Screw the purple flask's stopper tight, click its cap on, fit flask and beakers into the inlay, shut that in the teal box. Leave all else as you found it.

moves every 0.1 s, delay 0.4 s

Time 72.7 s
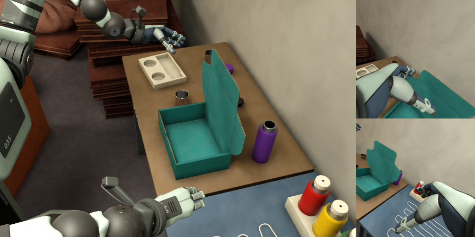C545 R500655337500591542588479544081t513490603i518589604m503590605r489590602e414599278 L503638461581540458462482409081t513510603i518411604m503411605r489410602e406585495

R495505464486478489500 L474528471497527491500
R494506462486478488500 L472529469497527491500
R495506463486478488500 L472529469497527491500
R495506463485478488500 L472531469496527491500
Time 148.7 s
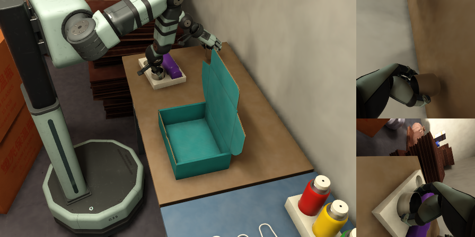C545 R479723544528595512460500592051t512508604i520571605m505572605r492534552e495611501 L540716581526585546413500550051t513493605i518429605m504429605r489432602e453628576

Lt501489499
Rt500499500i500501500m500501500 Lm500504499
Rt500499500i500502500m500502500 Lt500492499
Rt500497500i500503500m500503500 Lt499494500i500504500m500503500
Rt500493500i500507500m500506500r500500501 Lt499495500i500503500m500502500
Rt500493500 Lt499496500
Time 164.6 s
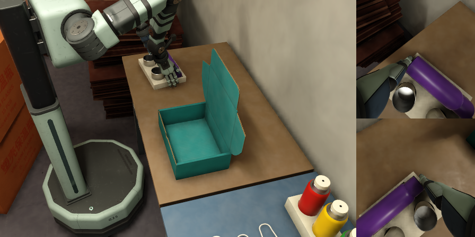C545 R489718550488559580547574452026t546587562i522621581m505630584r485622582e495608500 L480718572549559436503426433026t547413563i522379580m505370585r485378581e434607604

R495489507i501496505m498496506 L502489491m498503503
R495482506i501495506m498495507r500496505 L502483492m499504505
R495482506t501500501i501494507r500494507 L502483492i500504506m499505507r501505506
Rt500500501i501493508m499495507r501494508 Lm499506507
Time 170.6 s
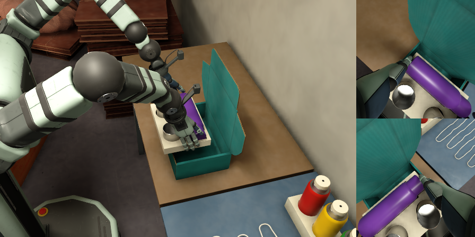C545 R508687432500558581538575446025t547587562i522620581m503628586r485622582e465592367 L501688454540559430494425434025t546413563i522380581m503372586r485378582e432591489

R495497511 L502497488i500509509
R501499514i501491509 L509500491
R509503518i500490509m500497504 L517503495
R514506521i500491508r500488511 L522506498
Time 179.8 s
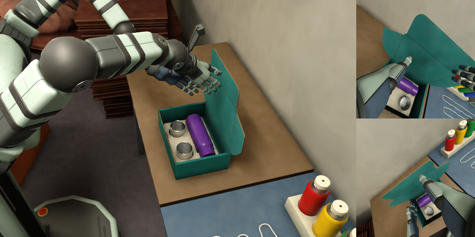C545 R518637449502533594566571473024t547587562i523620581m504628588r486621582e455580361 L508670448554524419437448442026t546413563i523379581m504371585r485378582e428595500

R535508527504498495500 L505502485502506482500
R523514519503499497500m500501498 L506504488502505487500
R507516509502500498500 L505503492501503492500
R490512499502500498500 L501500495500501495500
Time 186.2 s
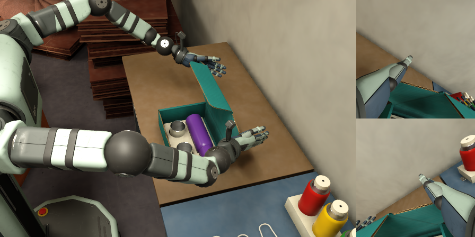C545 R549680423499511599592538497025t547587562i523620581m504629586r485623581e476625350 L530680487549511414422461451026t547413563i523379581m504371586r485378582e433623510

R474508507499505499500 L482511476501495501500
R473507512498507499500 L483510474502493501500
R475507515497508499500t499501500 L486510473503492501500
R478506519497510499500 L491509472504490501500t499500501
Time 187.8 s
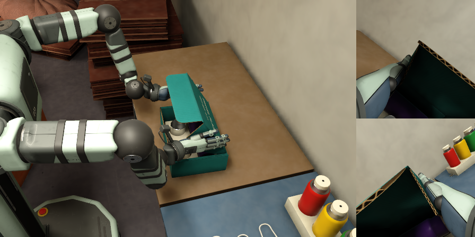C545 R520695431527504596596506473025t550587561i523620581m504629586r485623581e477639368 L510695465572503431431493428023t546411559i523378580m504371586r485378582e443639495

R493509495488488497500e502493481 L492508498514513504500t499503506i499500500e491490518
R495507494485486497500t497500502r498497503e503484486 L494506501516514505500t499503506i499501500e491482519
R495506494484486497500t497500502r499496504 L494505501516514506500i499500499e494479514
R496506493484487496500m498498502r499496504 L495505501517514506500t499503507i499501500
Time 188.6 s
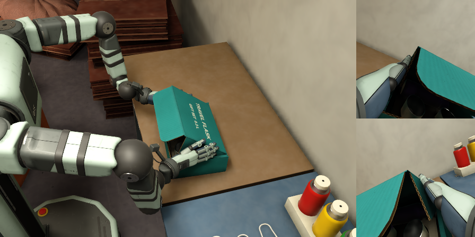C545 R511705425504525597600494497025t546588562i523620581m505630584r484622581e477638359 L499705466554524419416505445023t545411560i522380582m504371586r485378582e436639507

R500502492484486496500r501499501 L496502505517515506500t503505506i501499496
R501501492483486496500t501499501m499497504r502500500 L497501505517515505500t504505506i501498495
R501500492483486496500 L497500505517514505500t505506506i501497495
R501501493485487496500t502499501m499497504r501502498 L497502505516513504500i500500501
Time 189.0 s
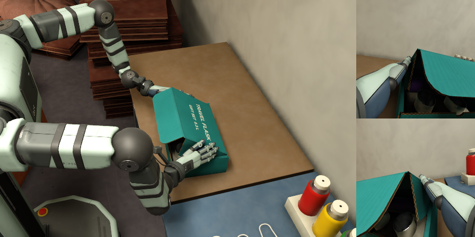C545 R511707420490546588598490516025t544588563i523620581m504630584r484620583e477629360 L497707469537545419408509463023t543412562i522381583m504371586r485378582e437629506

R500503493488489494500t503499501r500502498 L497504504515512502500t507506504i500500502
R498509495494494491500t503499500m500497503 L496509500512508497500t507505503i500502503
R496513498499497489500m501498502 L496513497508504492500t507504502
R496511499501499493500t503499500r501501499 L496511496504501493500t505503501
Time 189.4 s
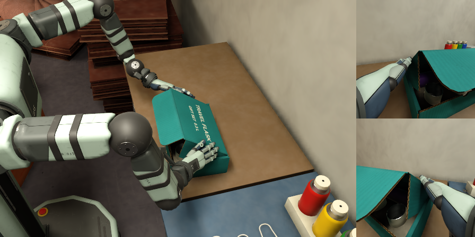C545 R511708416479564573593490536024t544588563i523620581m503629586r485620584e476621364 L495708473520563425402510482026t543413565i523378578m504371586r485378582e438621503

Rt502499500 L498505497502501497500t506503501
Rt502499500 Lt506502500
Lt505502499
Rt502500500 L500497498t505502499
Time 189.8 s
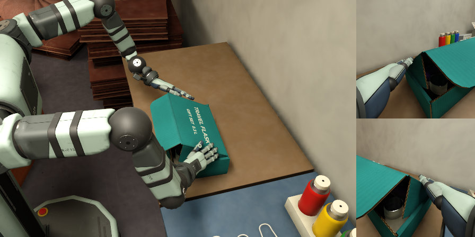C545 R511711414483572567588481543025t546587563i523620581m503628586r485622582e477625364 L494712475519571432402518491027t546415566i523380582m504371586r485378582e438624503

L504487506
L510476511501501501500t509503498
Rt501499500 L520473496501498507500t500498498
Rt501500500 L530475474502496514500
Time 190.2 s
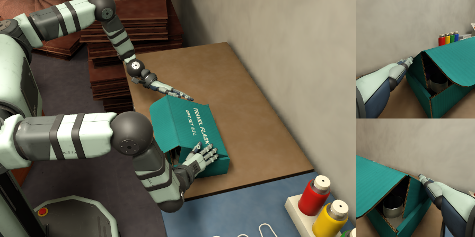C545 R511712414483572568588480543025t547587563i523620581m504629586r485622581e477625364 L494712475520571433402519491026t546414565i523380581m504371586r485378582e438624503

Rt499500500 L535475460502495518500
L535476459502494518500t496498500
L534478461503494516500
L530485464504496514500
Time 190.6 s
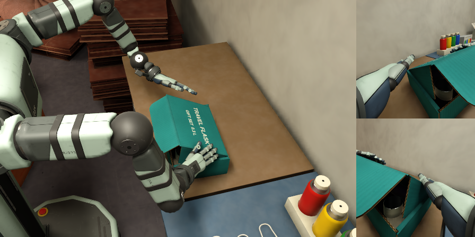C545 R511712414483572568588480543025t548587562i523620581m504629586r485622581e477625364 L500704474516573433401513490028t552415563i523380581m504371586r485378582e440613496

Rt502500500 L521505472508502506500
Rm499499501 L512526481512508498500
Rt501500501 L507537486514511493500
Rt497501501 L505536487513511492500
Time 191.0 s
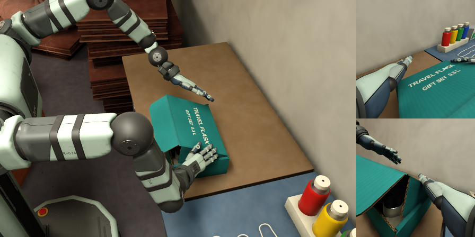C545 R511712414483572568588480543025t547587562i523620581m504629586r485622581e477625364 L514695458502578437402489483025t548413563i523380581m504371586r485378582e443604479

Rm498499502 L502531490510508495500
Rt498501501 L500525495506504498500
Rr500499501 L498520498502501500500
Rt499500501m498496504 L496516500500500501500
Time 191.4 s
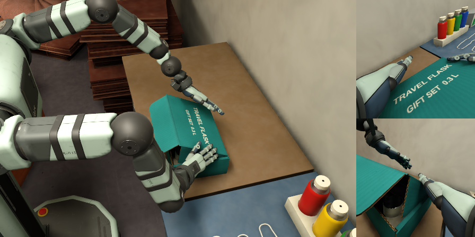C545 R511712414483572568588481543026t550586562i523620581m504629585r485622581e477625364 L519706450497587451401493493025t547413563i523380581m504371586r485378582e447614470

Rt497501500 L497509500
Rt499500500 L498504501500500501500
Rt501500499m499499500 Lr500501501
Rt501500500
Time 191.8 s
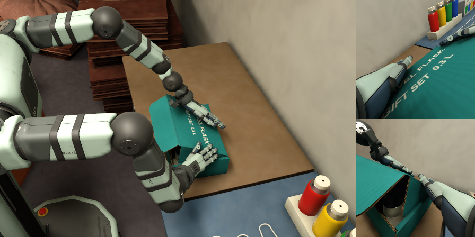C545 R511712414483572568588480543026t548587563i523620581m504630585r485622582e477625364 L520717448497591458400496498025t547413563i523380581m504371586r485378582e449621468

hold
Rm500498502e500500492
Re500500478 Lr499502502
Re500502472
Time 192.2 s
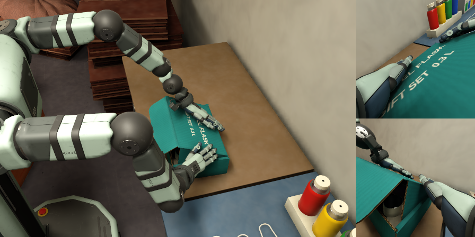C545 R511712414483572568588481543025t547587562i523620581m503628586r485622582e477625364 L520718448496591459400495498025t547413563i523380581m504371586r486378581e449622468

Re499503473
Re498505473
R504492497 L496501500498500503500r499501502
R510481492e497490487 L495501499498500506500
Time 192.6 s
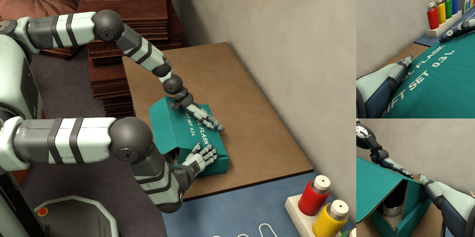C545 R511712414482572568588481543024t547587563i523620581m503628586r485622582e477625357 L520718448496591459400495498025t547413563i523380581m504371586r486378582e449622468

R503471499496502502500m500501500e495470498 L495501500498500506500
R485466512491504507500m500502499e490448511 Lr499502503
R473464521487505510500m500502498 Lr499503504
R470464523486506511500 Lr499504505
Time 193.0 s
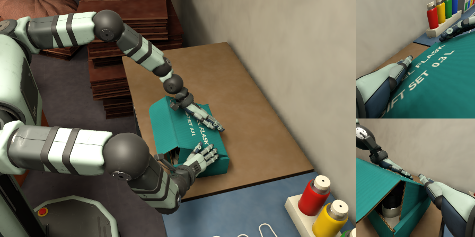C545 R513709412482572568588481543024t547587563i523620581m503626588r485621582e475623348 L519718448493590458400492498025t547413563i523380581m504371586r485376579e449622468

R468466522486506510500 Lr498505506
R465470520486506508500 Lr498505506
R458476517484504503500 Lr498505505
R451484514483502498500 Lr498506506
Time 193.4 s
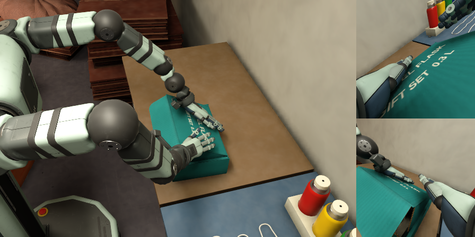C545 R505695419477579557592499538025t547587563i523620581m503628586r485621582e469599356 L519718448491590458401490499025t547413563i523380581m504371586r486375578e449622469

R448491513483501496500 Lr498506507
R449496514484500496500 Lr498506506
R453506519489500498500e473494537
R458518525495500501500e501510523
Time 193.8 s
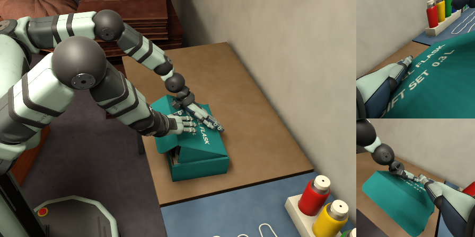C545 R488685425476588541594511531025t547587563i523620581m503629586r485621582e453579372 L519718448491590458401490499025t547413563i523380581m504371586r486378580e449622469

R466524527e518521518 Lr498506506
R474525525500500502500e520525518
R485523520e523527513 Lr498505505
R499521512e525526505
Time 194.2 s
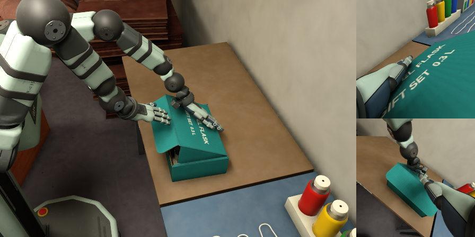C545 R469687433479594526595513529025t547587563i523620581m503629586r485621582e442575388 L519718448491590458401490499025t547413563i523380581m504371586r486380583e449623469

R508519505501500498500e522524503 Lr498503504
R512519501501500496500m501500500e519523503
R513518501501500496500e520525499 Lr498503504
R516517502501500496500e519523497 Lr498502503
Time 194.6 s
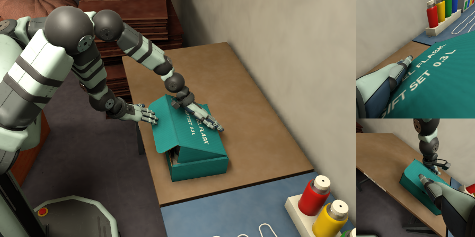C545 R462697442477594525595515529025t547587563i523620581m503629585r485621582e450586393 L519718448491590458401490499025t547413563i523380581m504371586r485381584e449622469

R519515502501500496500e514519498 Lr498503503
R521511502501500496500m499500500
R515507502
R507502501
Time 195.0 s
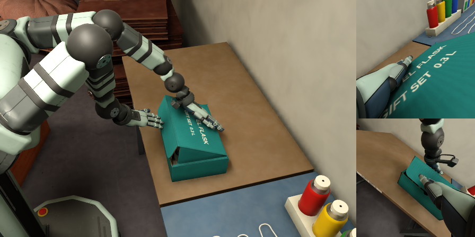C545 R468705442483595527595509529025t547587563i523620581m504629586r485621582e458595394 L519718448492590458400490499025t547413563i523380581m504371586r485378582e449622469

Rm498502498
Rm498503497 Lr499503503
L497503499
R498503499501501497500m498504495 L497506499500500497500
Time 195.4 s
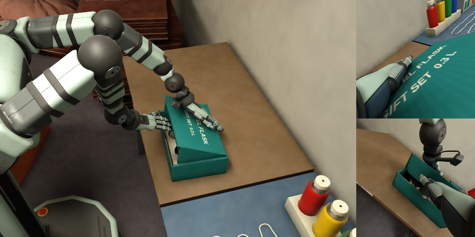C545 R474708443487595527595505529024t547587563i523620581m505626588r485621582e460599394 L519718448491590458401490499025t547413563i523380581m504371586r485378582e449622469

R494508497501501494500e502512509 L498510499501500490500
R490508493501500493500m499505494e506515504 L497512499502499487500r499503504
R489504488502500494500m500506493e507511499 L498512499502499488500
R490498479501500497500m500506493 L498511499501500491500r499502503
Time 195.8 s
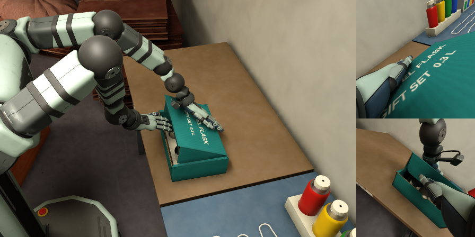C545 R474709443488595528596503529024t547587563i523620581m504626589r485621582e460600394 L519718448493590458400492499025t547413563i523380581m504371586r485379582e449623468

R491493470500500500500m500506493 L497509499500500493500e501511506
R497487466499500503500m499506493 L497508499500500495500e501510507
R502482465499500505500e503474462 L498507499500500496500r500505506
R508477467498500506500m500498502e501471451 L498507499499500497500r500506506
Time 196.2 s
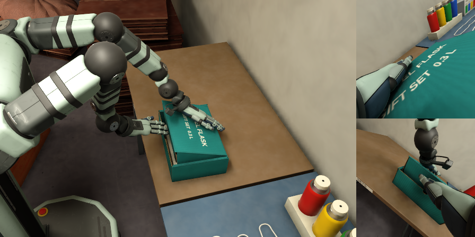C545 R470711438495596529596496529024t547587563i523620581m503627587r485621582e462604395 L520721448509592462400510499025t547413563i523380581m504371586r485378581e449624467

R512473469498500508500m501496505e499472440 L497506499499500498500r500506506
R521478479502497508500 L497506499499500498500
R531489492507492505500 L498505499499500498500r500502501
R536501500509489503500 L498505499499500498500r500501500
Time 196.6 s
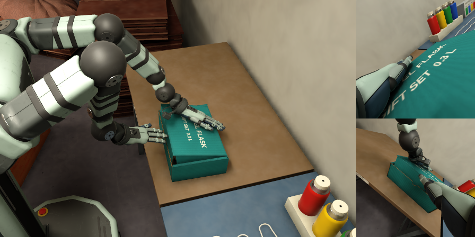C545 R470704424490596528596502529027t547587563i523620581m503632581r485621582e463594380 L521722448517591463402517499025t547413563i523380581m504371586r485378582e450626468

R535506502510488502500 L498504499499500498500r500501501
R521512502507492501500 L498502500499500498500r500500501
R505519500 L498500500499500498500
R495522500 L499498500
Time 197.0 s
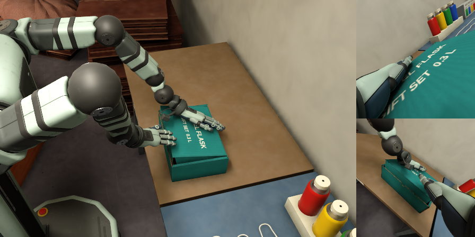C545 R481699419479592533592508538025t547587563i523620581m504629585r485621582e466595355 L521723448519591464402521499025t547413563i523380581m504371586r485380583e450627468

R495520500 L499497500499500499500
R496516500 L500496500500500498500r500501501
R496516499 L500495500
R497515500r499499501 L501495501500500499500r500499499
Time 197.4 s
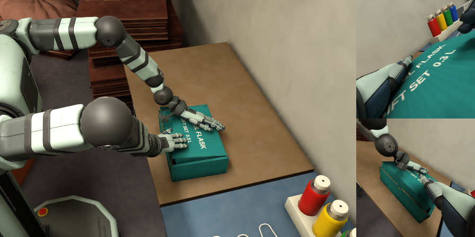C545 R486706419475589537589506545025t547587563i523620581m504629585r485621582e471605350 L521723448522591463403523499025t547413563i523380581m504371586r485379582e450627468

R498515500 L501495501500500499500
R498511500r498498502 L500496501r500499499
Rr497497503 L499498500500500499500r500499499
Rr496497504
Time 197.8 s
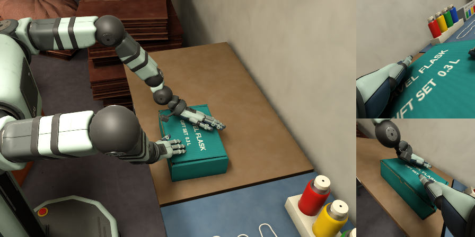C545 R485713419476589538589505545025t547587563i523620581m504629585r486623580e473610351 L522721448523590464403525499025t547413563i523380581m504371586r485380583e450626468

R499503500500499502500r496495506
Rm499499502
R499502500r495495506
Rr495495506
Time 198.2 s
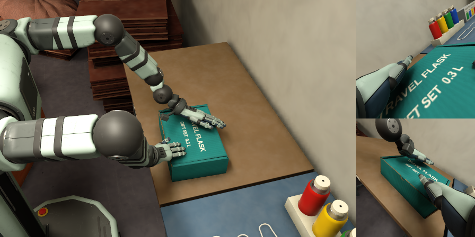C545 R485715419477590538589504545025t547587563i523620581m504630584r487625578e474612351 L522721448524590464403526499025t547413563i523380581m504371586r485378582e450626468

Rr495494507
Rr495493507 L500499501
Rm500499501r495493507 L501500502
Rr495493508
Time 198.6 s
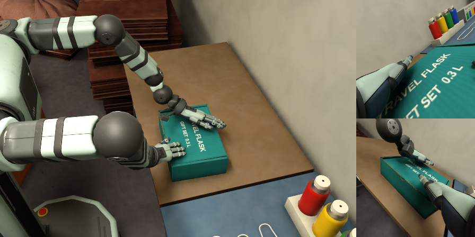C545 R485715419477590538589503545025t547587563i523620581m504630585r487624579e474613351 L522721448524590464403526499025t547413563i523380581m504371586r485378582e450626468

Rm500499500r494493507
Rm500500499r494492508
Rm500499500
R498497500r494492508 L499494500
R498478500m500501500r495492509 L499479500
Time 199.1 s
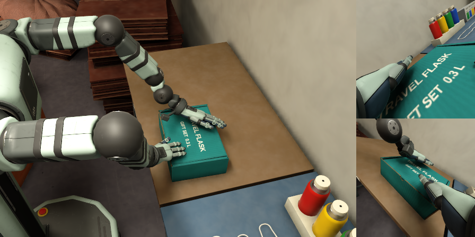C545 R485715419478590538589503545025t547587563i523620581m503629586r486624580e474613351 L522721449524590464403526499025t547413563i523380581m504371586r485378582e450626468

R497461495m500501500 L496466504
R492456480r501499501e479464472 L484462515
R487462466r504503497e475470459 L473464525
R485466460r504504496e470475454 L470466530
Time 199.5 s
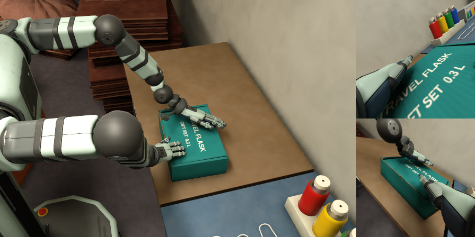C545 R485713419477590538589504545024t547587563i523620581m503628586r483621583e472609351 L522719449524590464403526499025t547413563i523380581m504371586r485378582e449623468

R488470465499500500500r503505495e470479460 L474471527
R493483481 L485484516
hold
L500501501
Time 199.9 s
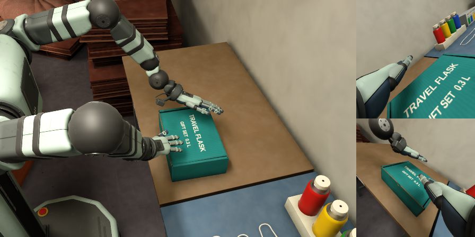C545 R482696410475589538589505545025t547587563i523620581m503629586r483618586e462595335 L516704456525590464404526499025t547413563i523380581m504371586r485378582e445607472

R500500501
hold
hold
hold
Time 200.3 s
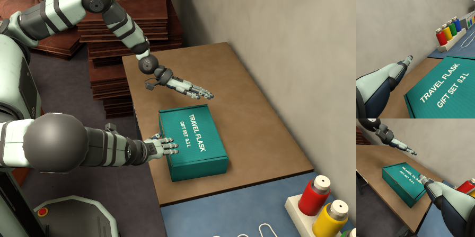C545 R479690403475589538589506545025t547587563i523620581m503629586r485622582e457592329 L510698462524590464403526499025t547413563i523380581m504371586r485378582e443603474

hold
hold
hold
L498499501500499500500
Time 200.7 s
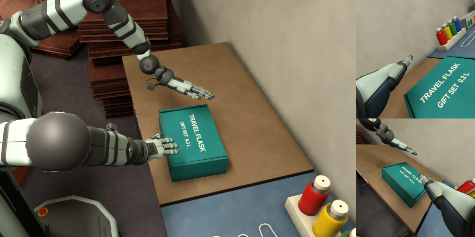C545 R479690403475589537589506545025t547587563i523620581m503629586r485622582e457592329 L511698461524590464403526499025t547413563i523380581m504371586r485378582e443603474

L498499500
L499499500
hold
hold
